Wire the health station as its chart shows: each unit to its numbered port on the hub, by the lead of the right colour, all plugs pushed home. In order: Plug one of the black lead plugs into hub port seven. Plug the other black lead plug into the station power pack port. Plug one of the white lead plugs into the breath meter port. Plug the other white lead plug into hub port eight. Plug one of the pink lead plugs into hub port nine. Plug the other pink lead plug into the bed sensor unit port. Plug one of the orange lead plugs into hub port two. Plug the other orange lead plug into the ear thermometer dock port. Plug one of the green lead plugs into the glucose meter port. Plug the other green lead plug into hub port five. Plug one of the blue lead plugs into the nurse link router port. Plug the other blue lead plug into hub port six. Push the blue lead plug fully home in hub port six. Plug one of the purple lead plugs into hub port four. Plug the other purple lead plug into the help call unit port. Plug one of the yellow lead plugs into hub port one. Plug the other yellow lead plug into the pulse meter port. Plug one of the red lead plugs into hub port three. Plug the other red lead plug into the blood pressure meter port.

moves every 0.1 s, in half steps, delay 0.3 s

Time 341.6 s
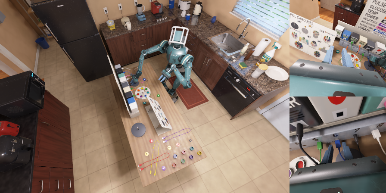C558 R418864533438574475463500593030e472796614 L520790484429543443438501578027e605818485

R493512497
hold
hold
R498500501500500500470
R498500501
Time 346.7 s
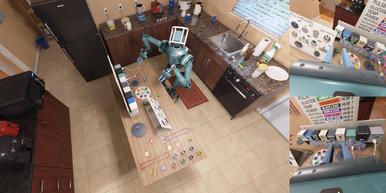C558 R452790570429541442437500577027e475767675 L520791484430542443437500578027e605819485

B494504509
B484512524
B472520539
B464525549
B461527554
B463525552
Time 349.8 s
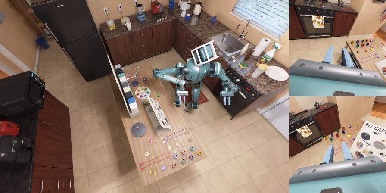C558 R572790406495541409400500506027e511767494 L682791398494542409400500506027e738819461

B539522453
B545525444
B550528438
B555530432
B557531429
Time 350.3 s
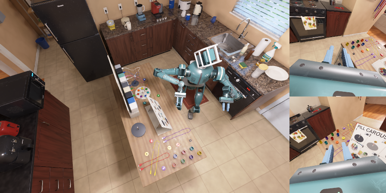C558 R562790399481541411402500521027e514767496 L669791374481542411402500521027e734819427

B557531428
B556530429
B554529433
B550527438
B544524445
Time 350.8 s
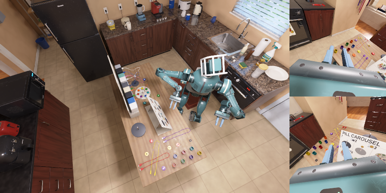C558 R541790390457541419412500547027e521767496 L637791338458542420412500547027e715819372

B536520453
B529517463
B520512474
B511507486
hold
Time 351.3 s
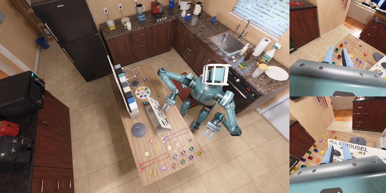C558 R524790388442541430423500563027e526767496 L608791317442542430423500563027e691819335

hold
hold
hold
hold
R501500497500502500530 L486512504502502499504
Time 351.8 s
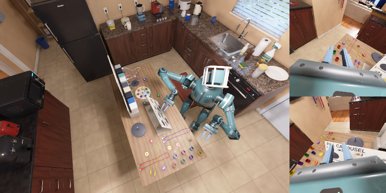C558 R522790388441541431424500565027e526767496 L604791315441542431424500565027e687819331

R499502494502504499500 L468526510502506496500
R496506486503506498500 L442548516505512492500
R498508480504510495500 L422566522508516490500
R496506479504512495500 L411578526511518491500
R496506479504510495500 L407582528512518488500
R496506479504510495500 L404582528511520487500
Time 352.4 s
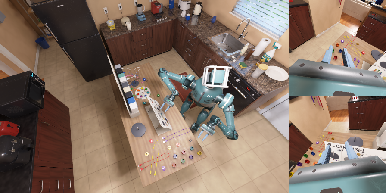C558 R522791385438543434427500568054e526765490 L595799318438547437429501570031e681823332

R495508477504512495500 L403582529509520488500
R495508477504512495500 L405582529510520489500
R496506479506512494500 L407582528509520488500
R496506479504512495500 L405582529509520488500
R498508478504512495500 L404580528509520488500e437498527
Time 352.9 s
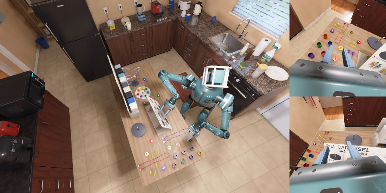C558 R521793379434549443435500576057e527761478 L569821325435560453442500582031e665829338

R498508478504512495500 L406580527506518487500
R496506479504512495500 L411580523504518488500
R497508476503512493500e513488459 L423588512505516490500
R498508473505514492500 L440590494503510493500
R497506476504512495500 L461578486
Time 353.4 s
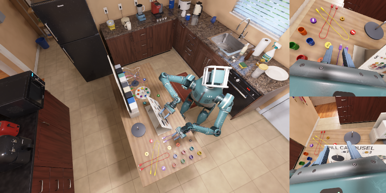C558 R520795373430554453444500583057e529759467 L542844332436571470458500591031e647829347

R499506482502508496500 L479558485
R500504493501504497500 L494530490
L500508496
R500498500 L501500497
hold
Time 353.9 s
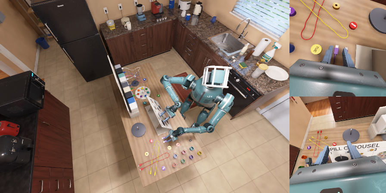C558 R519797367429560462453500588057e532757458 L530864331438575476464500593031e639830354

L500502500
L497512499
L496524500
L494536501
L496542500
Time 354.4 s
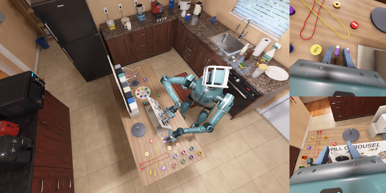C558 R519797367429560462453500588057e532757458 L530866330438574476464500593031e638830354

L497538499
L497528499
L500516500
L500510500
hold
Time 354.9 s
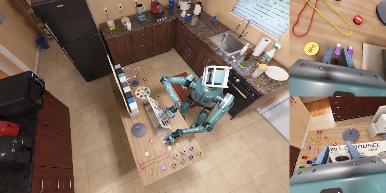C558 R519797367429560462453500588057e532757458 L529875331438574476464500593031e637832357

hold
hold
L503502501502502499469
hold
L503502501500500500500
hold
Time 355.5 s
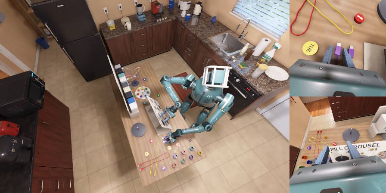C558 R519797367429560462453500588057e532757458 L529876331437574476464500593030e637833357

hold
hold
hold
L500474500
R499502498 L504444500
R503506493502502499500 L524420493501498502500e527486463
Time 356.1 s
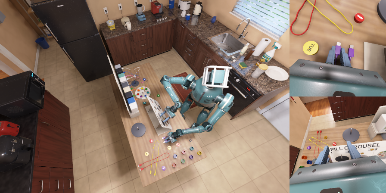C558 R519797367429560462453500588057e532757458 L529876331437574476465500594017e638833357

R505512485501506497500 L549412484499496503500
R507516477502508496500 L574418476499496503500
R508520474504508495500 L588426472500496504500
R509522473501510495500 L593428469499494505500
R509520473501510495500 L593426469498494504500
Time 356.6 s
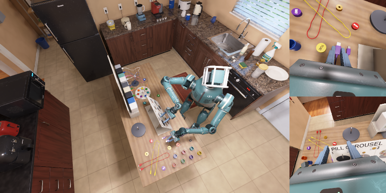C558 R520799364429561466456500590057e533758453 L539856328437573474462500593017e648831347

R508520474501510495500 L593428469499494503500
R508522474502510496500 L593430469499494503500
R508522474502510496500 L595428468498494504500e577476469
R508522471501510495500 L593428469499494505500e578472474
R512528462500512493500 L584434473499494505500
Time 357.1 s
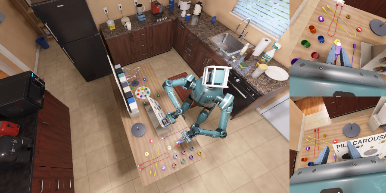C558 R522805357429566474465500594057e537761442 L565836320435570470457500590017e669829337

R514536454502516492500 L568446477
R518556445503520489500 L540470485500498500500
R518574440503520489500e557554421 L513488494500498500500
R511596456502514492500e545556443 L502498499
R504612479
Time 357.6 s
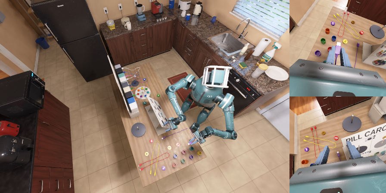C558 R526815345432572486479500598057e546769426 L585821313434567466454499589017e685824333

R498620492
R497620495
R498618497e511566487
R498608497e515560491
R499578498e514548492 L500498500
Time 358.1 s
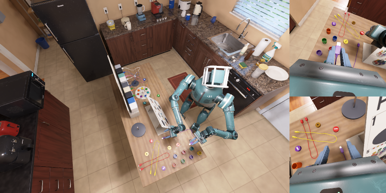C558 R527846339434574491486499599057e553787416 L586821313435567465453499588017e686823333

R500548500e510530494
R500522500
hold
hold
hold
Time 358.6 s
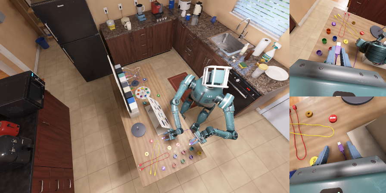C558 R527864338434574491485500599057e556798414 L586821313434567466453499588017e686823333

hold
hold
R500500500
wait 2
R499520498
R496540498498500501500
R497546499
R497540499
R497528499
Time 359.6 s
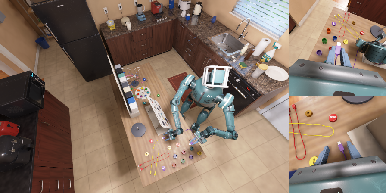C558 R526867338434574491486500599057e557801413 L586821313434567465453499588017e686823333

R500518500
hold
hold
hold
R500502500
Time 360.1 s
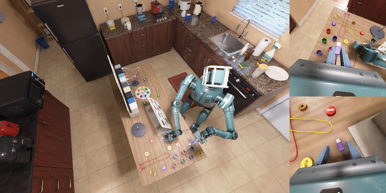C558 R526876338433574490485500599057e560806413 L586821313434567465453499588017e686823333

R500504500
R500506500
R500500500
hold
hold
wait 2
